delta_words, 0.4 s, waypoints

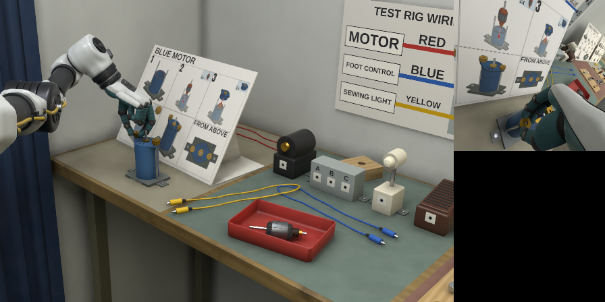R -215 499 1355, 0 100 0, 100 0 -4, 12, tips 14 32 124, 24 59 125, 5 59 124, -10 42 56, -22 41 51. Base. Camera 1477, 1 38 93, 100 -2 0

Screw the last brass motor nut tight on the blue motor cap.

R right 1 up 1 ccw 1 close 2t500499500i500501500m500500500r500500499l500500499 B500500500
